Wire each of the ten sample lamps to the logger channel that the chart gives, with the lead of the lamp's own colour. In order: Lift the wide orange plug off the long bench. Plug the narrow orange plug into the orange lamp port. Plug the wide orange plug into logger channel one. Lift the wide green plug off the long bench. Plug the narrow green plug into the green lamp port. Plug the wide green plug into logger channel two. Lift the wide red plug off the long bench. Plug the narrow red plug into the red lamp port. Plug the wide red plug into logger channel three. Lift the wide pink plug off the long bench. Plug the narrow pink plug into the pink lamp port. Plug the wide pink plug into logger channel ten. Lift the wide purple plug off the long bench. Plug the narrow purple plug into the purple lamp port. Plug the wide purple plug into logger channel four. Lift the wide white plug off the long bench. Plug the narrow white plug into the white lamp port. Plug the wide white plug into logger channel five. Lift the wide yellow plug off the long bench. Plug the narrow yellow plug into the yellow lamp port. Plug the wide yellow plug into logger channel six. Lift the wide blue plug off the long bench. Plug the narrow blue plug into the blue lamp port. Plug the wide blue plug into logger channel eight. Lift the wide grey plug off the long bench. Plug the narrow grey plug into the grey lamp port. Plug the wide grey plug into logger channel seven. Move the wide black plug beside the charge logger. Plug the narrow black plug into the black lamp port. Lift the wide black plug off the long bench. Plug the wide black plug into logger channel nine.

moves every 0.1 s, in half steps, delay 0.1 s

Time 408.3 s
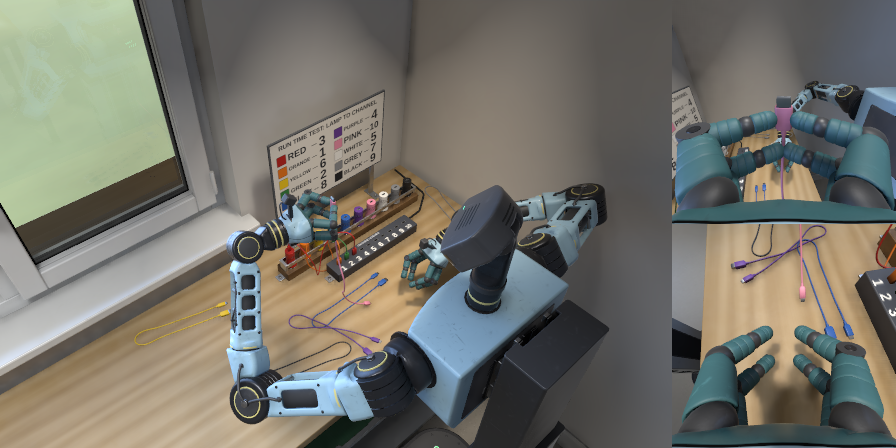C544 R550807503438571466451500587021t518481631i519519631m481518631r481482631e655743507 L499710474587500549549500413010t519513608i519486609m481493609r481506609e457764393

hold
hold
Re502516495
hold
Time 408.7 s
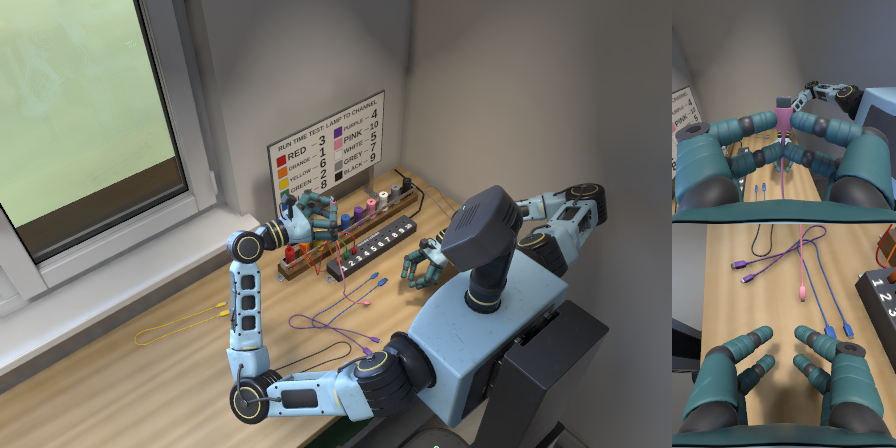C544 R550807503438571466451500587021t518481631i519519631m481518631r481482631e655743507 L499710474587500549549500413010t519513608i519486609m481493609r481506609e457764393

R501500497e504532489
Re504530489
Re506540484
Re505544482
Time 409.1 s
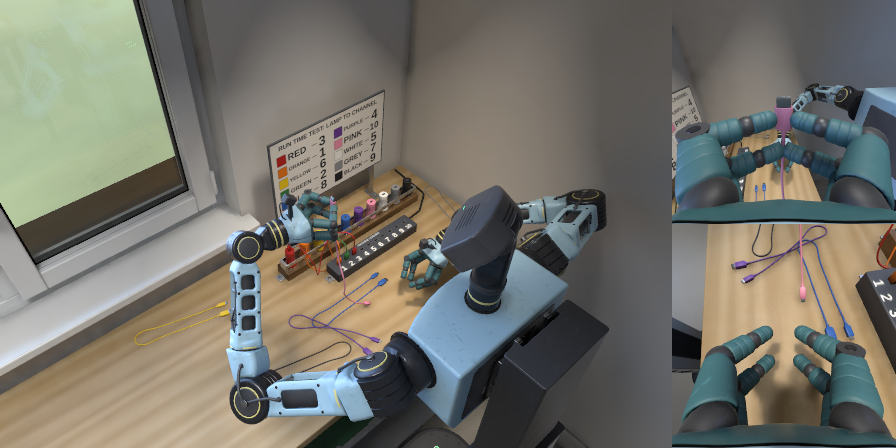C544 R550807503438571465451500587021t518481631i519519631m481518631r481482631e656746506 L499710474587500549549500413010t519513608i519486609m481493609r481506609e457764393

Re506556475
Re504570467
Re500586458
Re494606445
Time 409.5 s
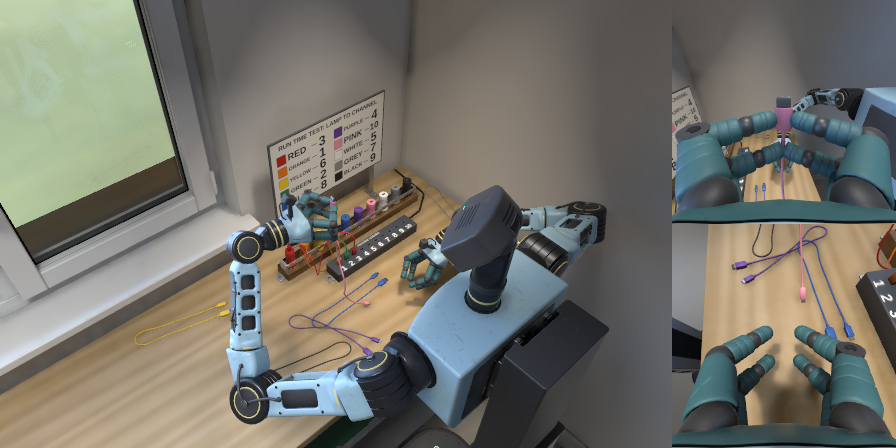C544 R550807503438571465450500587021t518481631i519519631m481518631r481482631e657754503 L499710474587500549549500413010t519513608i519486609m481493609r481506609e457764393

Re482620433
Re469628424
Re452628417
Re450602431
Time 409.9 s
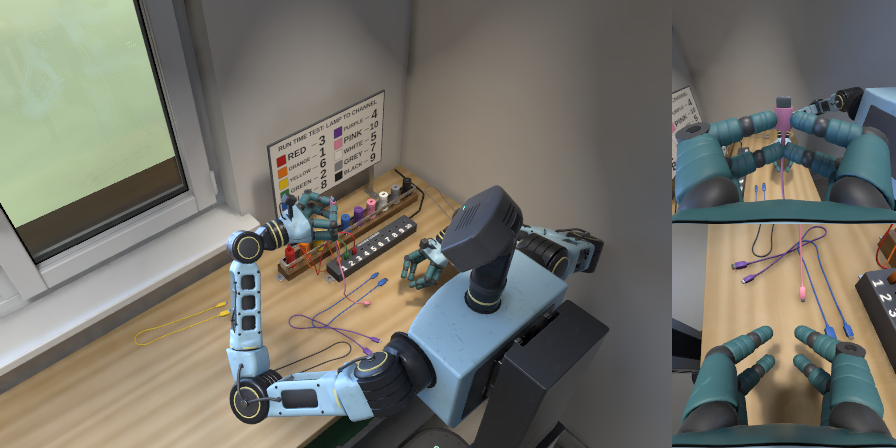C544 R550807503438570465451500587021t518481631i519519631m481518631r481482631e655771493 L499710474587500549549500413010t519513608i519486609m481493609r481506609e457764393

hold
hold
hold
hold
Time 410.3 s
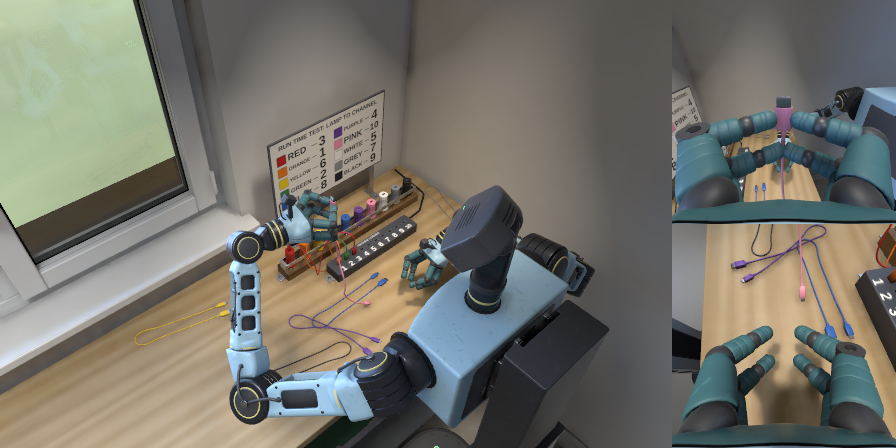C544 R550807503438571466451500587021t518481631i519519631m481518631r481482631e649783484 L499710474587500549549500413010t519513608i519486609m481493609r481506609e457764393

hold
R490500494504500498500
R477500489506502495500
R455502479515504490500
R434504472521506488500
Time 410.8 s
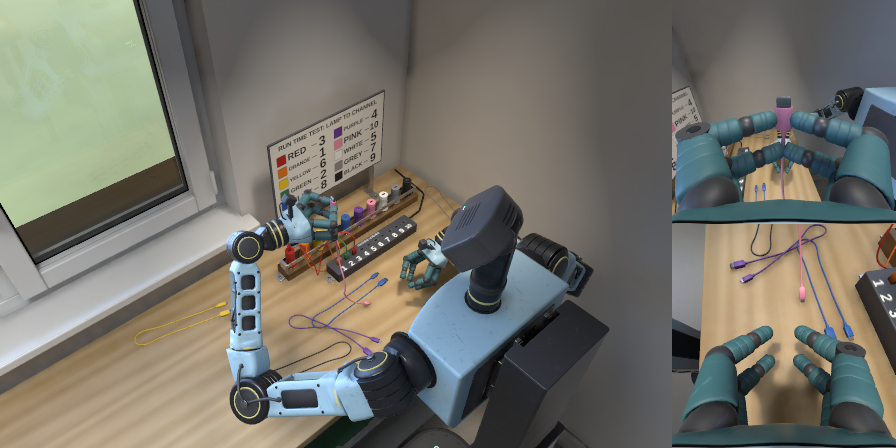C544 R549808503439572467451499587021t518481631i519519631m481518631r481482631e648784485 L499710474587500549549500413010t519513608i519486609m481493609r481506609e457764393

R418506466528506485500
R408504464530508484500
R402504462532508483500
R402504460532508483500
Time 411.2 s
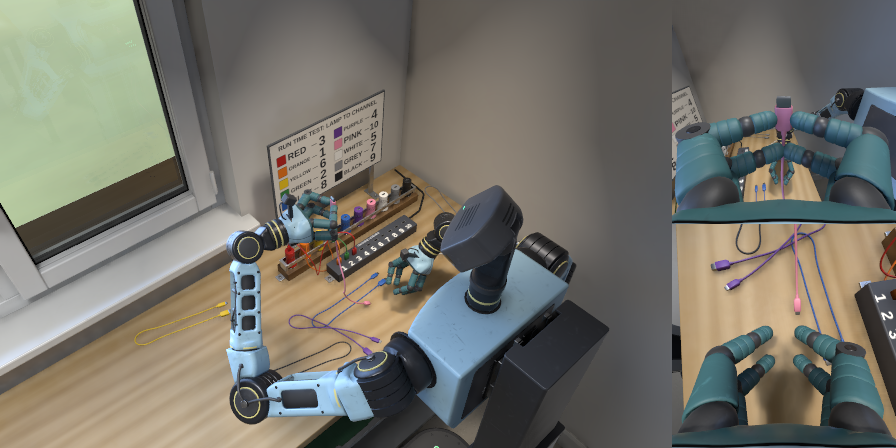C544 R538809499445580477453492588021t518481631i519519631m481518631r481482631e639787490 L499710474587500549549500413010t519513608i519486609m481493609r481506609e457764393

R402506462532508483500
R407508462532508483500
R419516470526506485500
R436524477520504491500
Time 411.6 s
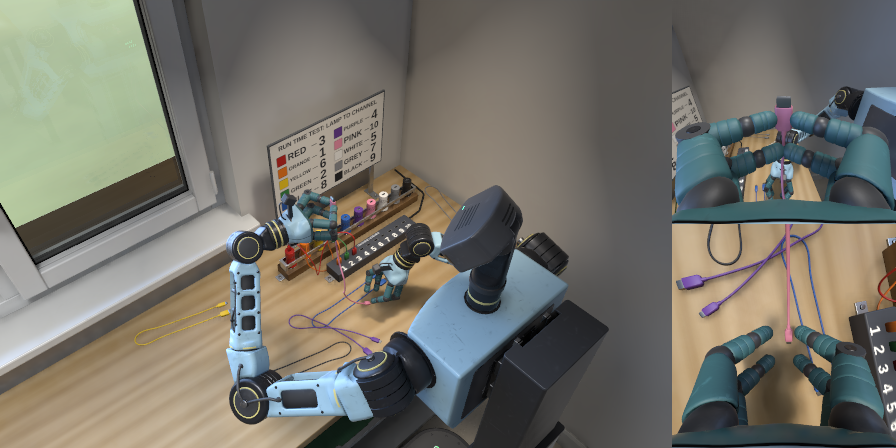C544 R522811494453588494456482588021t518481631i519519631m481518631r481482631e619791494 L499710474587500549549500413010t519513608i519486609m481493609r481506609e457764393

R456530487
R472532493
R486526498
R493518499
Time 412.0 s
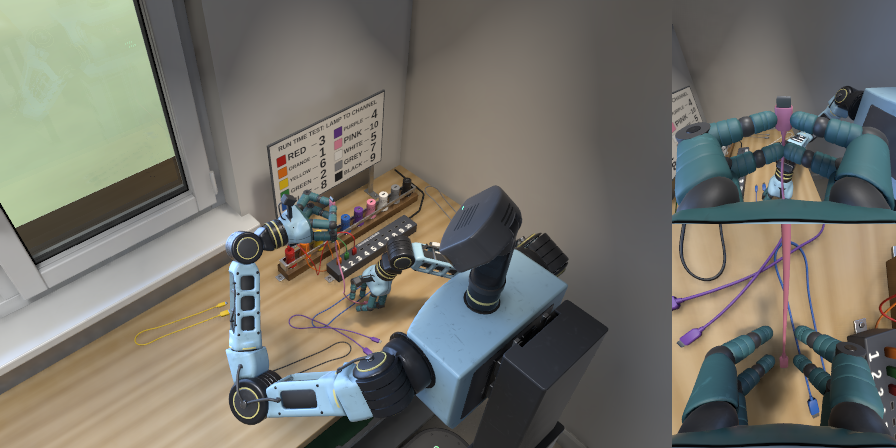C544 R514815491457590502456477587021t518481631i519519631m481518631r481482631e609792493 L499710474587500549549500413010t519513608i519486609m481493609r481506609e457764393

R497510499
hold
hold
hold
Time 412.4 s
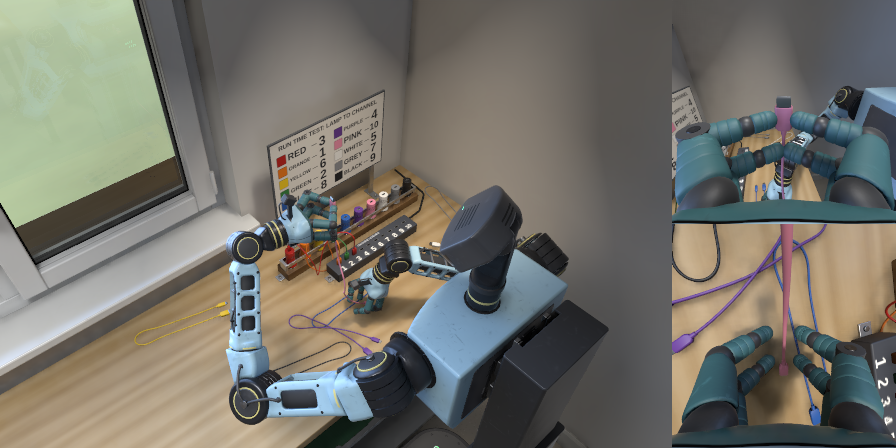C544 R512817491456590502456477587021t518481631i519519631m481518631r481482631e609793492 L499710474587500549549500413010t519513608i519486609m481493609r481506609e457764393

R502500499496498500500
R502498499491494500500t500505500i500496500m500495500r500504500
R502498499491494500500
Rt500506500i500496500m500495500r500504500
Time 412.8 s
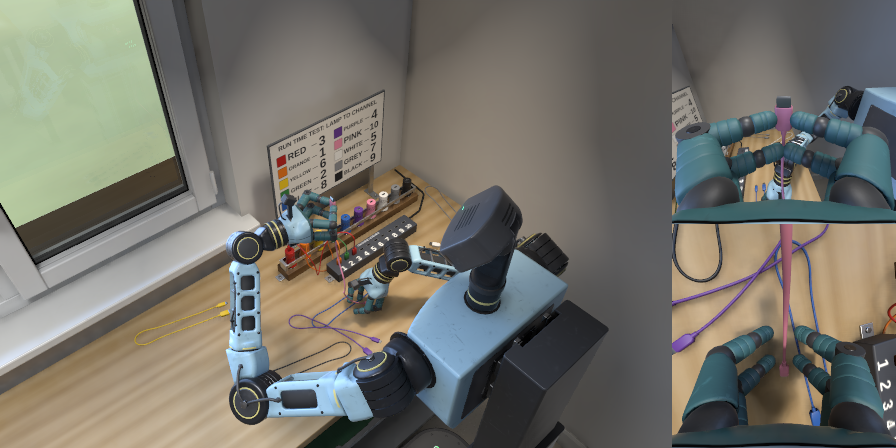C544 R512817491456590499455479587018t518483631i519517631m481517631r481483631e609793492 L499710474587500549549500413010t519513608i519486609m481493609r481506609e457764393

Rt500506500i500496500m500495500r500504500
Rt500505500i500496500m500495500r500504500
Rt500506500i500496500m500495500r500504500
Rt500506500i500496500m500495500r500504500
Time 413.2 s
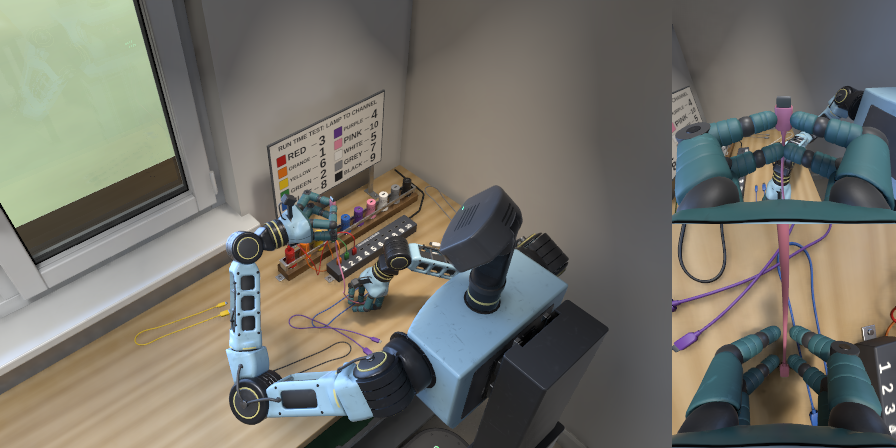C544 R512817491456590497454481587007t518490631i519513631m481511631r481487631e609792493 L499710474587500549549500413010t519513608i519486609m481493609r481506609e457764393

Rt500505500i500496500m500495500r500504500
Ri500496500m500495500r500504500
Rt500506500i500496500m500499500r500499500
Ri500495500m500500499r500500499
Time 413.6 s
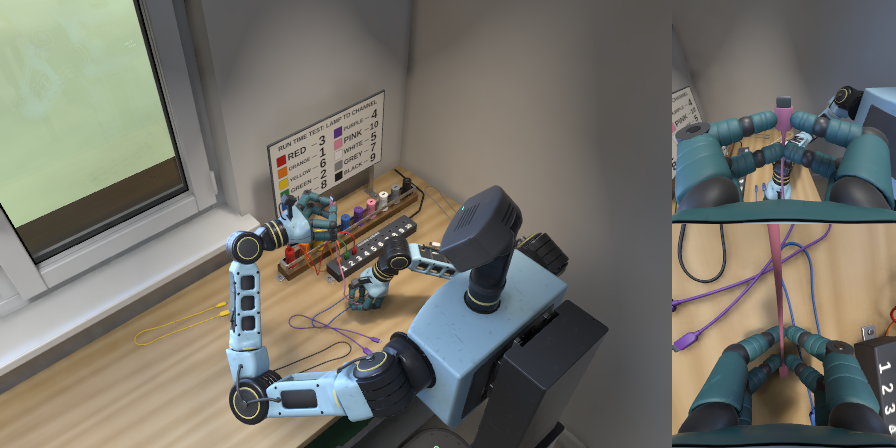C544 R512817491457590497454481587000t518495632i519509631m481508632r481490632e609792493 L499710474587500549549500413010t519513608i519486609m481493609r481506609e457764393

Ri500495500r500500499
Ri500493499
Ri500492499
Ri500491498
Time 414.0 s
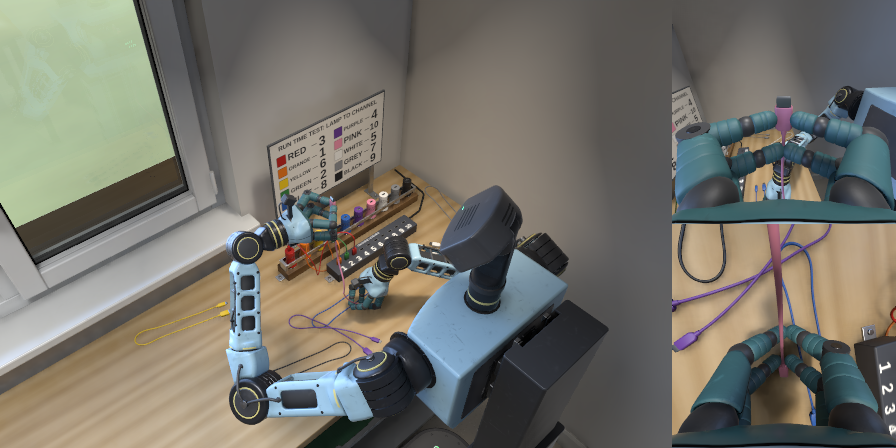C544 R512817491456590497454481587000t518497633i519509633m481508631r481489631e609792493 L499710474587500549549500413010t519513608i519486609m481493609r481506609e457764393

Rt500506497i500492497m500496499r500504499
Rt500510495i500486493m500489496r500510496
Rt500514492i500480489m500484492r500516493
Rt500514492m500484492r500516493
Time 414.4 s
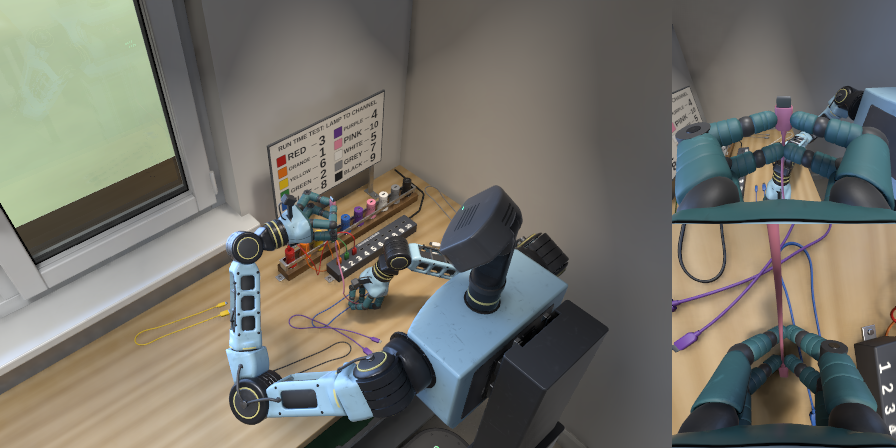C544 R512817491456590497454481587000t518497633i519508633m481507631r481490631e609792493 L499710474587500549549500413010t519513608i519486609m481493609r481506609e457764393

Rt500512494i500482491m500487494r500513495
Rt500512494r500513494
Rm500487493
Rt500511494i500483491m500488493r500512494
Rt500503497i500491495m500494497r500506497
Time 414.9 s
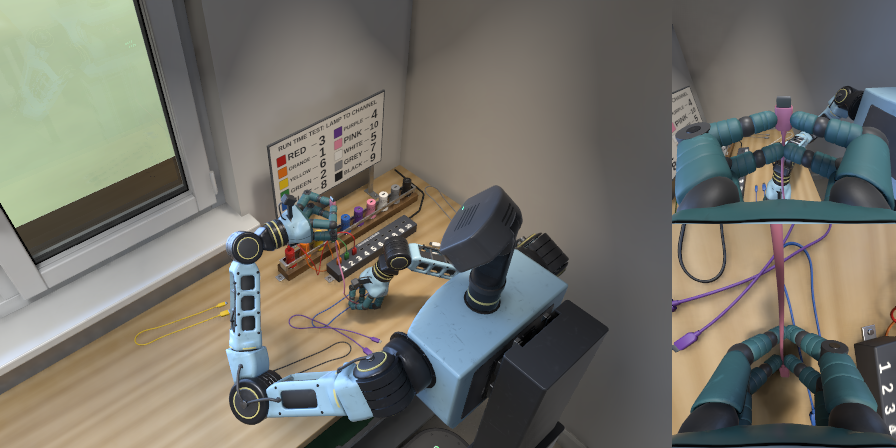C544 R512817491456590497454481587000t518497632i519508633m481507631r481491631e609792493 L499710474587500549549500413010t519513608i519486609m481493609r481506609e457764393

Rt500493498i500501497m500503499r500499499
Rt500489499i500507498m500507500r500495500
Rm500508501r500494501
Ri500506501
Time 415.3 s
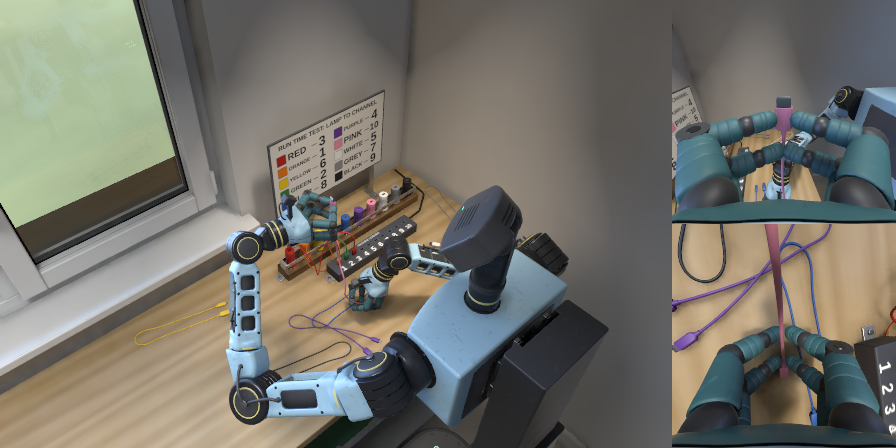C544 R512817491456590497454481587004t518490631i519510630m481511630r481489630e609792493 L499710474587500549549500413010t519513608i519486609m481493609r481506609e457764393

Ri500503501m500503501r500498501
Rt500499500m500501500
hold
hold
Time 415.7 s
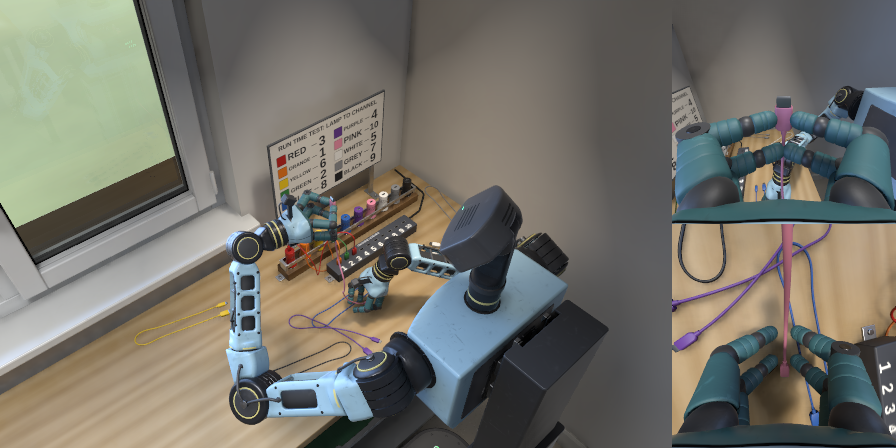C544 R512817491457590497454481587012t518486631i519515631m481515631r481485631e609792493 L499710474587500549549500413010t519513608i519486609m481493609r481506609e457764393

hold
hold
hold
R500500500501502497500
R500500500501502493500t500505500i500494500m500495500r500505500
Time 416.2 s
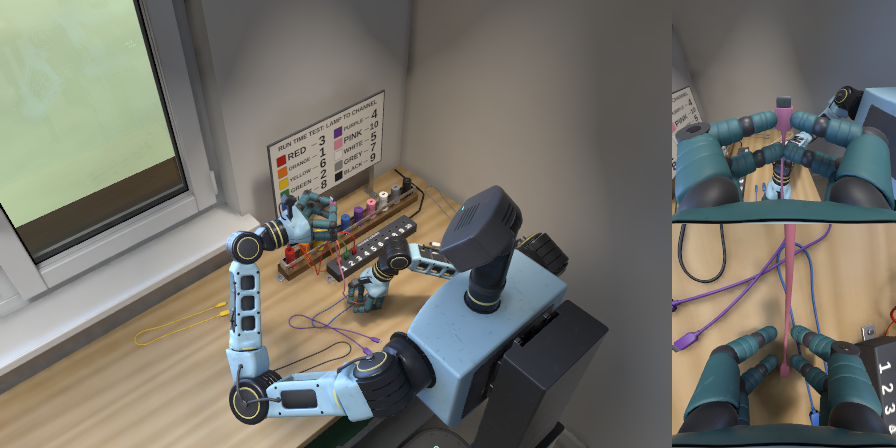C544 R512817491456590497454481587013t518486631i519515631m481515631r481485631e609792493 L499710474587500549549500413010t519513608i519486609m481493609r481506609e457764393

hold
R500500500502502495500m500495500r500505500
Rt500505500i500494500m500495500r500506500
Rt500505500i500494500m500495500r500506500
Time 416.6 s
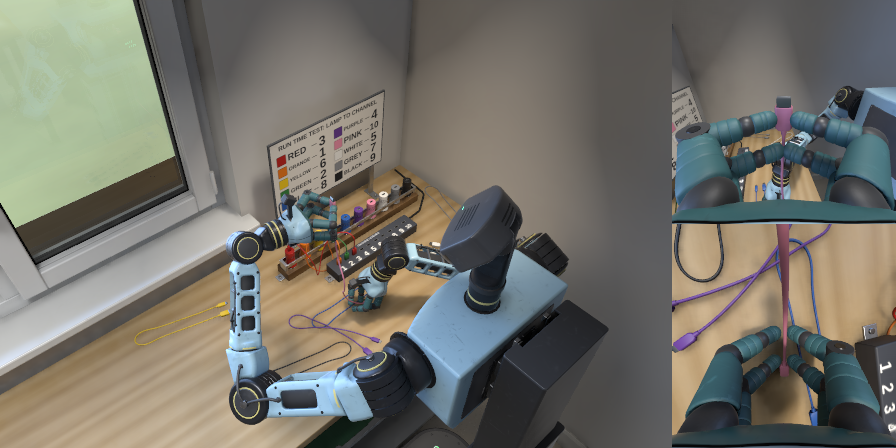C544 R512817491459591498454482587003t518490631i519510631m481511631r481490631e607792493 L499710474587500549549500413010t519513608i519486609m481493609r481506609e457764393

Ri500494500m500497500r500503500
Rt500505500i500494499m500500499r500500499
Rt500506500i500493499m500500499
hold
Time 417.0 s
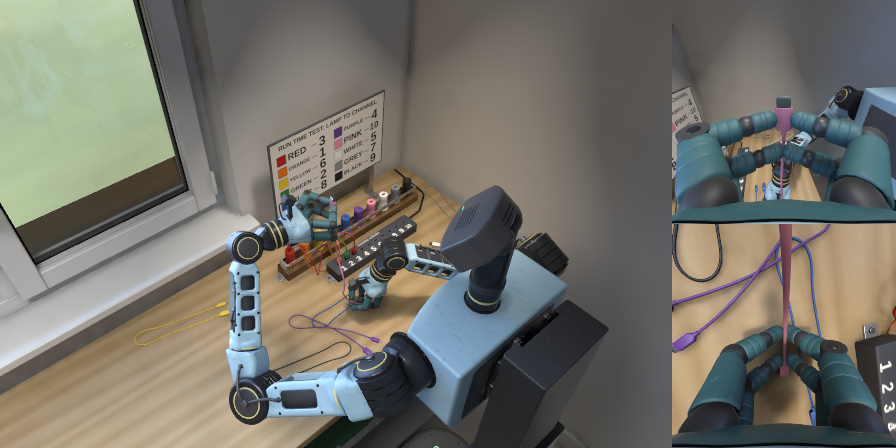C544 R512818491460592498454481587000t518493632i519506632m481510632r481491632e606792493 L499710474587500549549500413010t519513608i519486609m481493609r481506609e457764393

Rt500504498i500492497m500493498r500507498
Rt500508495i500486493m500487495r500513495
Rt500512493i500480489m500482492r500519492
Rt500513493i500479488m500481491r500520491
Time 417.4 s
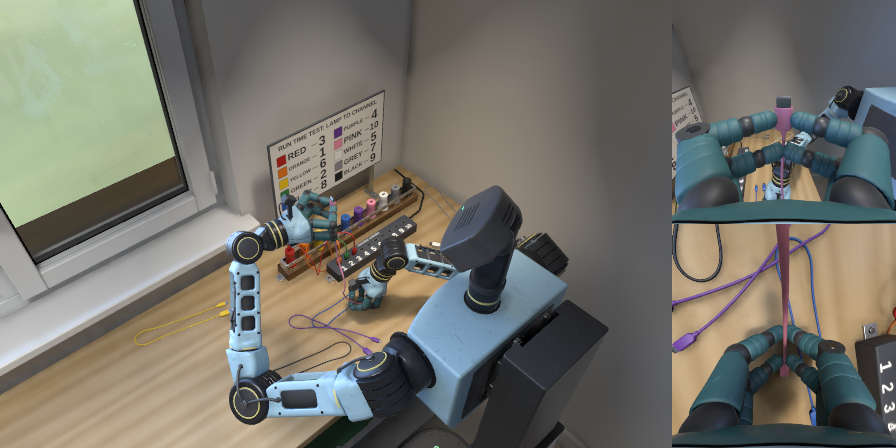C544 R512818491460592498454481587000t518494632i519506633m481509631r481492631e606792493 L499710474587500549549500413010t519513608i519486609m481493609r481506609e457764393

Rm500481491
Ri500480489
hold
hold
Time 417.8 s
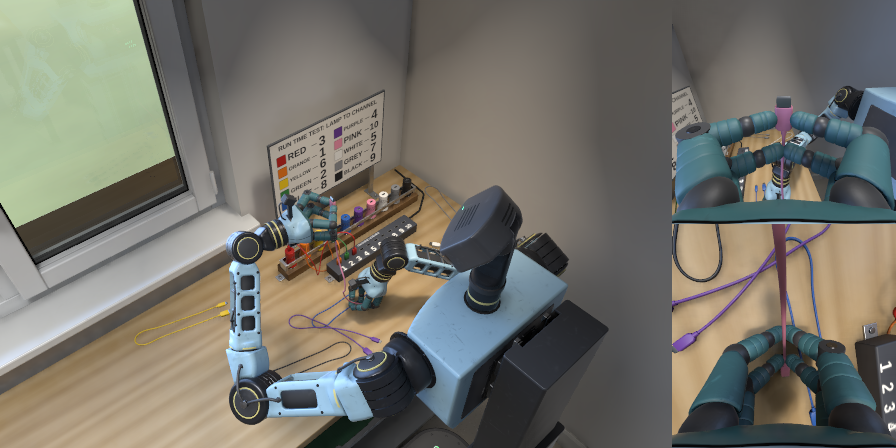C544 R512818491460592498454482587000t518495631i519505632m481509632r481493632e606792493 L499710474587500549549500413010t519513608i519486609m481493609r481506609e457764393

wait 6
R501486502
R500472504 L501500502
R495442509 L499502512500494500500
R493418512 L492504526500488500500
R488398517501502502500 L485506552500476500500
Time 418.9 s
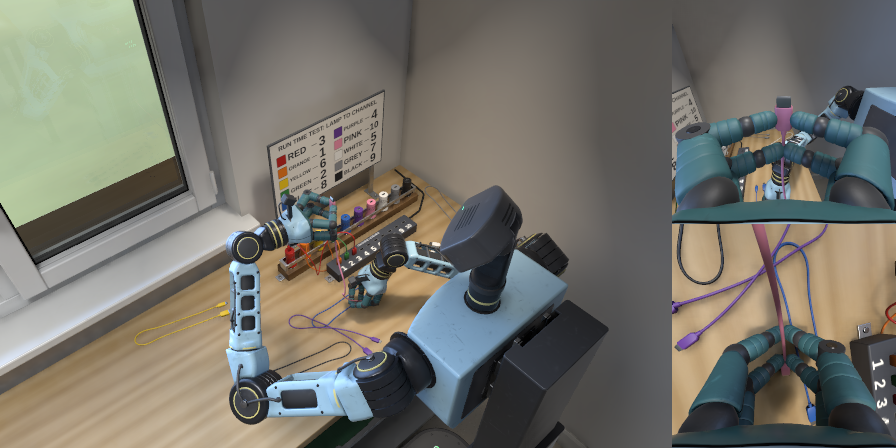C544 R512814492460592498454482587000t518495631i519505632m481509632r481493632e605792494 L498710474587500549549500413010t519513608i519486609m481493609r481506609e457764393

R489390523499506503500 L476510576500466500500e496490506
R496398539499522507500t500511494i500481490m500482491r500517491 L470514596501456502500
R508412563500542513500t500512494i500480489m500480491r500519491 L466516607501450502500
R522432589500566524500 L464516612501446502500
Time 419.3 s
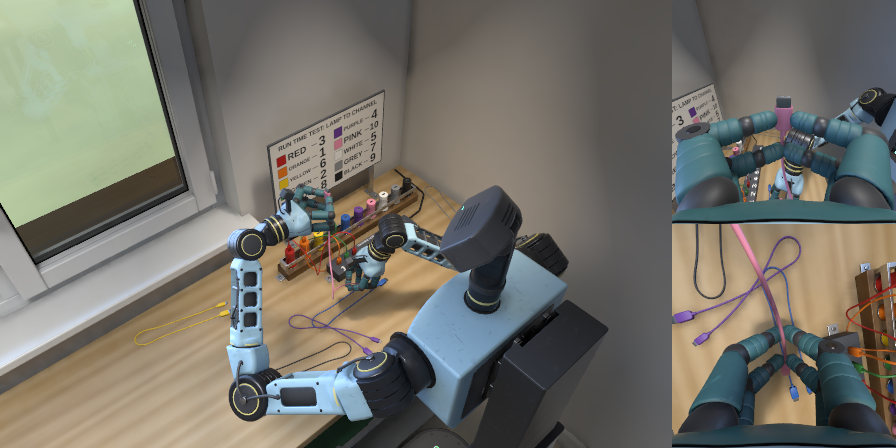C544 R510798496459591500458481589000t518495631i519505632m481509632r481493632e598788498 L495712485579500562562500421010t519513608i519486609m481493609r481506609e457763394

R533448613501584535500 L464514615500446500500
R543458628503594543500r500519490 L464516615500444500500
R550462638505598548500 L464516615500444500500
R553462641509594551500 L462516611500446500500
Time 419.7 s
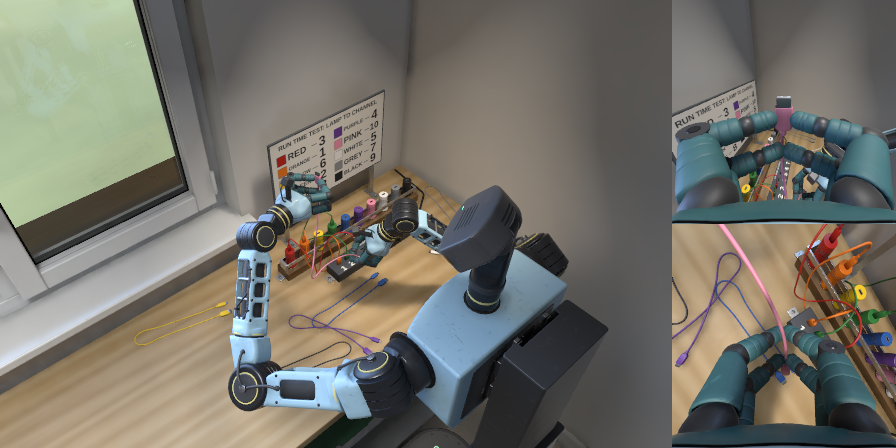C544 R513788512448584518498478598000t518495631i519505632m481509632r481493632e603789498 L489714504559500581581500441010t519513608i519486609m481493609r481506609e457760398

R556462642513590556500 L465514603501448502500
R558462645519582559500 L471510584503458501500
R561462648524574564500 L480506560503468501500
R564462649527562567500e555522456 L489504534
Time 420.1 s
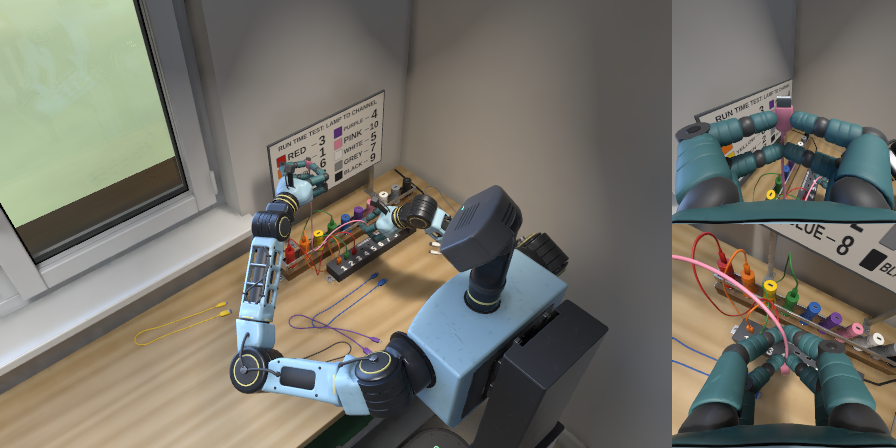C544 R521782535443566549550481584000t518495631i519505632m481509632r481493632e612792493 L483717521535500594594500465010t519513608i519486609m481493609r481506609e457757404

R563464647529552566500e547518458
R553472641530538559500 L500500504500494500500
R536484631528526549500 L500498500
R506504615521516534500
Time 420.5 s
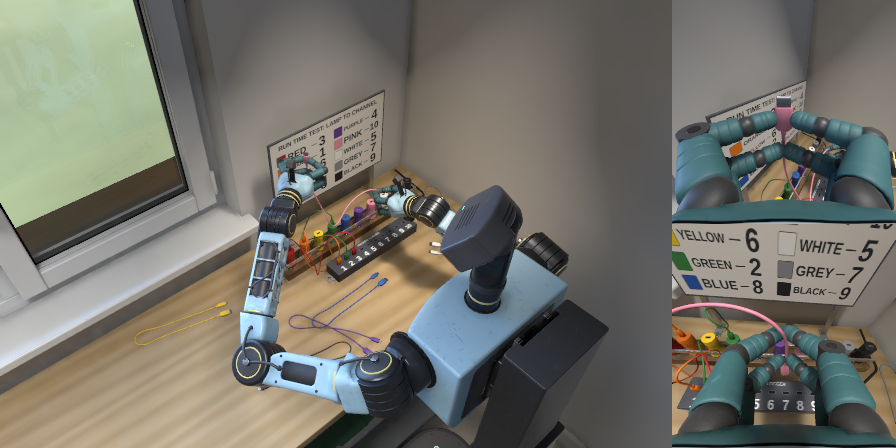C544 R531776559443538573578494563000t518495631i519505632m481509632r481493632e619795487 L481718525528500596596500472010t519513608i519486609m481493609r481506609e458756407

R479522596514508520500
R464536574
R461542554
R472538533
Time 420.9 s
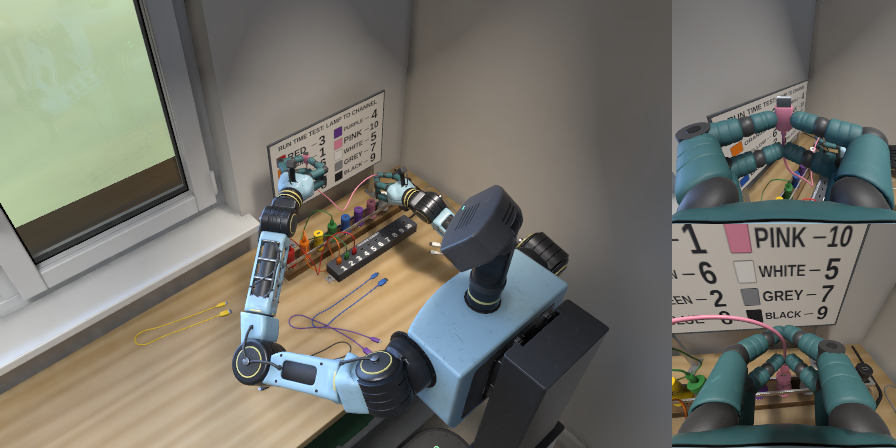C544 R530777576444523580582501557000t518495631i519505632m481509632r481493632e615795487 L481718526527500596596500473010t519513608i519486609m481493609r481506609e458756407

R482530517503500501500e485498505
hold
hold
hold
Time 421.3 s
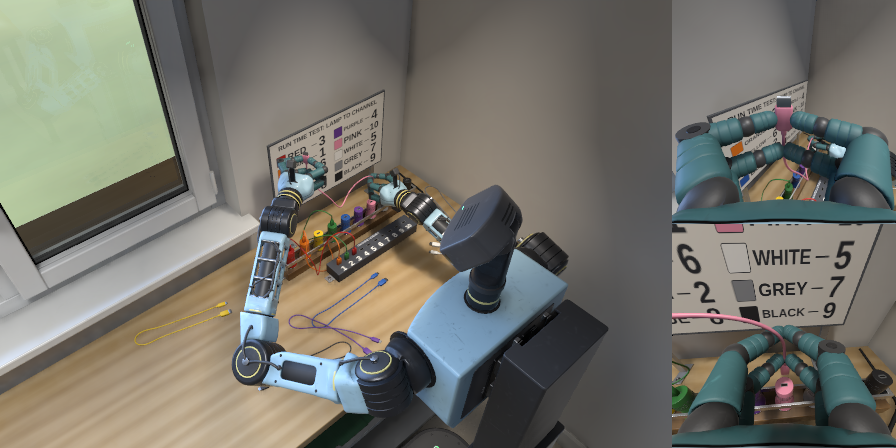C544 R526783580444521580582501557000t518495631i519505632m481509632r481493632e612795488 L481718526527500596596500473010t519513608i519486609m481493609r481506609e458756407

hold
R502500499
hold
hold
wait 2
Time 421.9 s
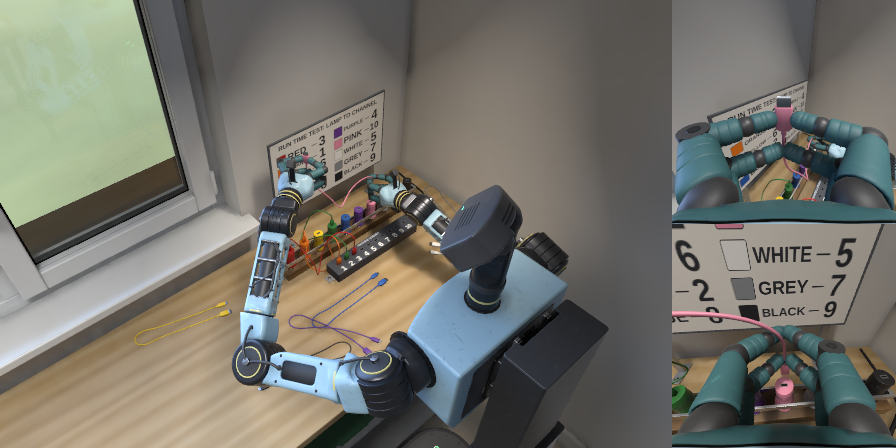C544 R526783581444521580582500557000t518495631i519505632m481509632r481493632e612795488 L481718526527500596596500473010t519513608i519486609m481493609r481506609e458756407

hold
R501498497
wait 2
R501504497497500499500
R502508495494500496500
R502516495490500494500
R501520493489500492500
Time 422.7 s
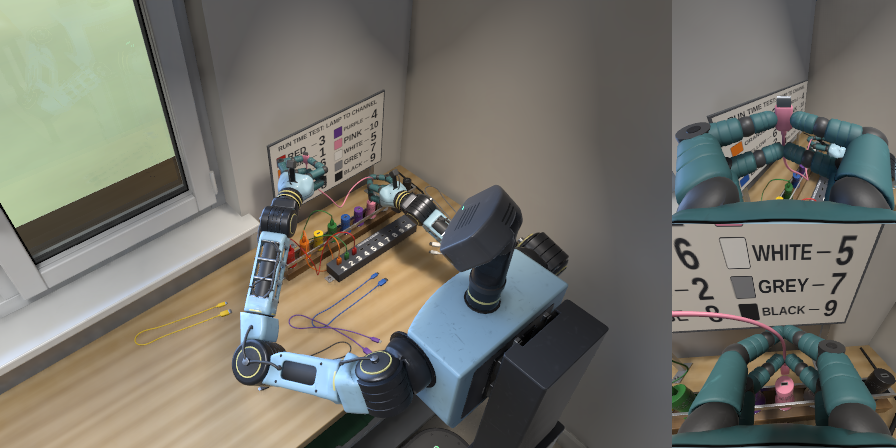C544 R526784580444523580582501557000t518495631i519505632m481509632r481493632e612795488 L481718526527500596596500473010t519513608i519486609m481493609r481506609e458756407

R500520496490500494500
R499516498
R498512501496500497500
R498508501
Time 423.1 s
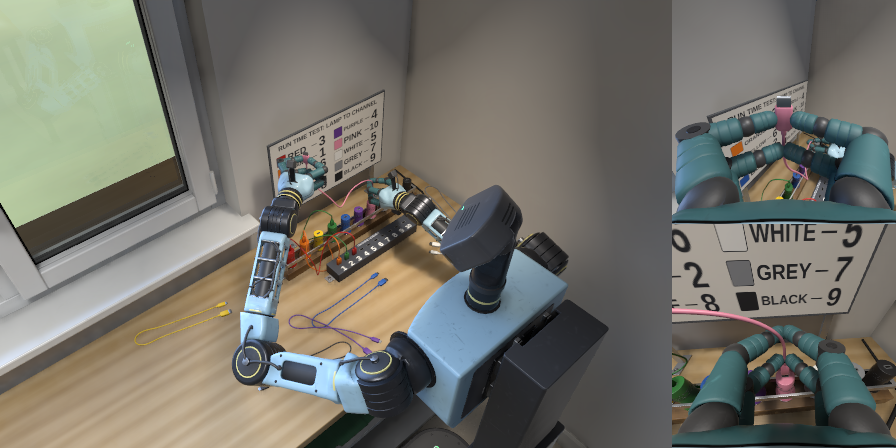C544 R526787580445529579582501557000t518495631i519505632m481509632r481493632e612795489 L481718526527500596596500473010t519513608i519486609m481493609r481506609e458756407

R498508501
R500506500
R500506500
R500506500
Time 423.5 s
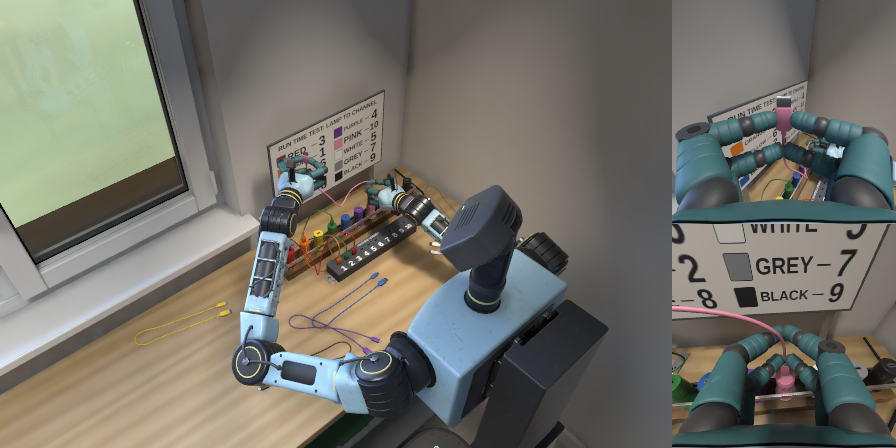C544 R526789580445530578582500557000t518495631i519505632m481509632r481493632e611795489 L481718526527500596596500473010t519513608i519486609m481493609r481506609e458756407

R500508500
R500512500
R500514500
R501518502
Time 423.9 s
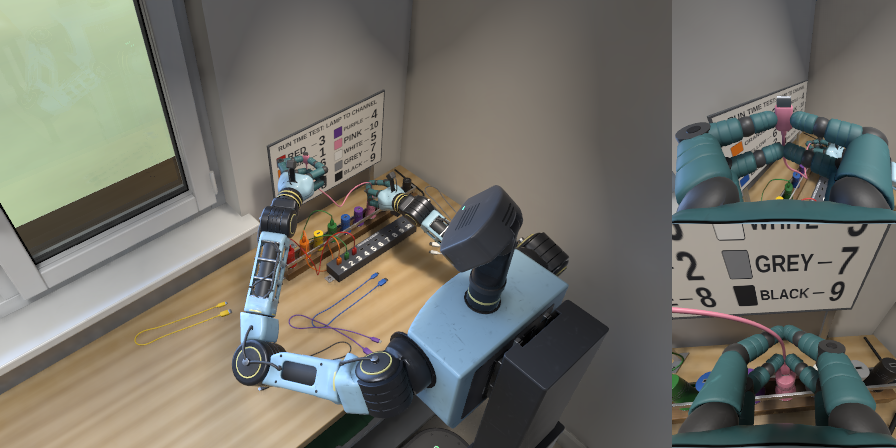C544 R525789580445529578582500557000t518495631i519505632m481509632r481493632e611795489 L481717525527500596596500473010t519513608i519486609m481493609r481506609e458756407

R501520502
R501524502
R501524502
R501524502
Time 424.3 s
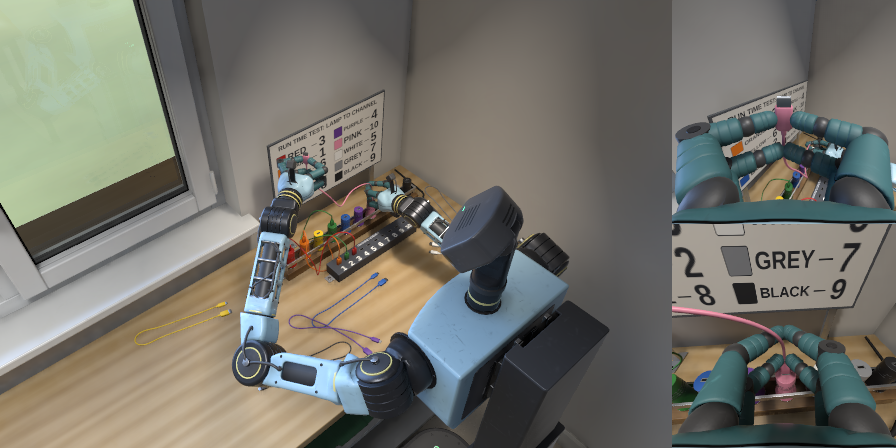C544 R525790581445529579582500557000t518495631i519505632m481509632r481493632e611795489 L481717525527500596596500473010t519513608i519486609m481493609r481506609e458756407

hold
R502516499
R502510499
R502504499
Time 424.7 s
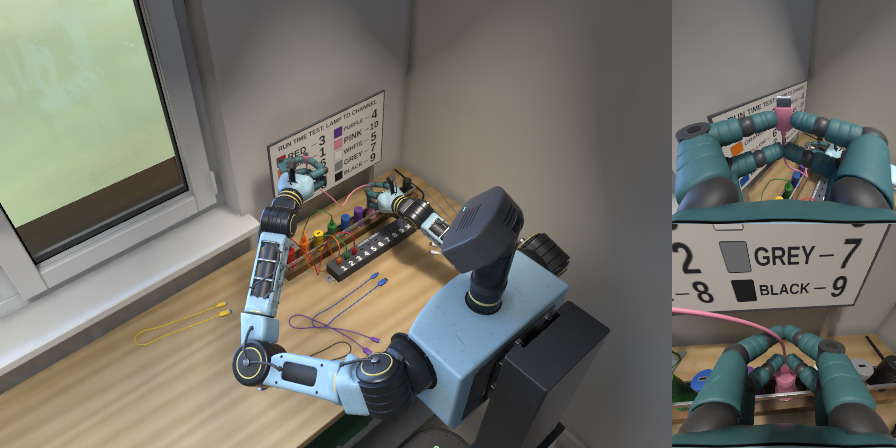C544 R525791581445528579582500557000t518495631i519505632m481509632r481493632e611795488 L481717525527500596596500473010t519513608i519486609m481493609r481506609e458756407

R502500499
R502498499
R504498498
hold
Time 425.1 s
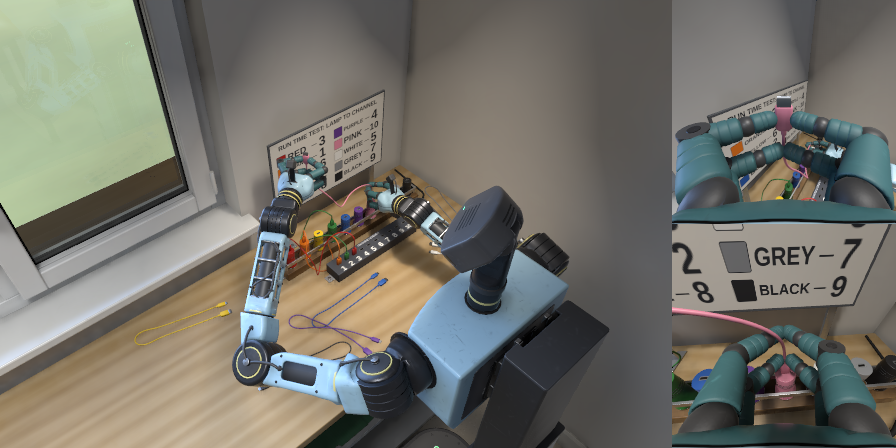C544 R525791581445529578582500557000t518495631i519505632m481509632r481493632e611795488 L481718526527500596596500473010t519513608i519486609m481493609r481506609e458756407

hold
hold
Rm500481490
Rt500507496i500487492m500486493r500513493
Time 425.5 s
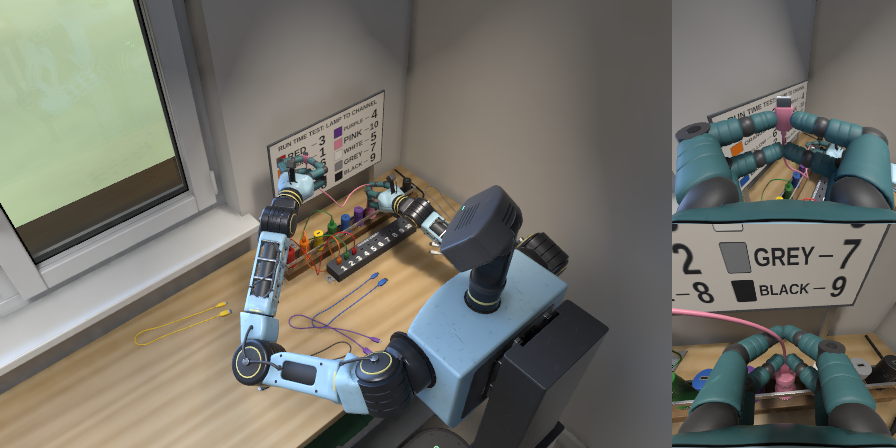C544 R526791580445529578582500557000t518495631i519505632m481509632r481493632e611795488 L481717526527500596596500473010t519513608i519486609m481493609r481506609e458756407

Rt500498499i500500497m500497497r500501497
Rt500491500i500509499m500505499r500493499
Rt500491500i500509499m500506499r500492499
Ri500508500m500507499r500492500
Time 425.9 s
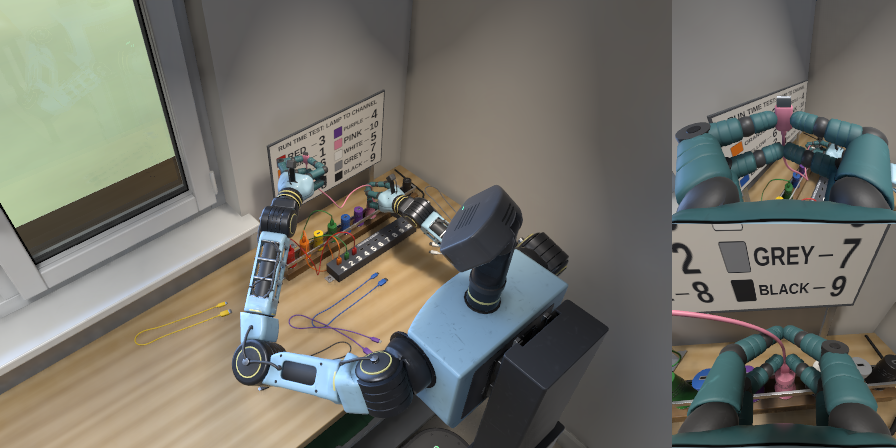C544 R526791581445530578582500557000t518492631i519507631m481510631r481491631e611795488 L481718526527500596596500473010t519513608i519486609m481493609r481506609e458756407

Rm500504500r500496500
Rr500499500
hold
Rm500499500
Rm500499500
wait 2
R502496495 Lt500498499m500504497
R506492490
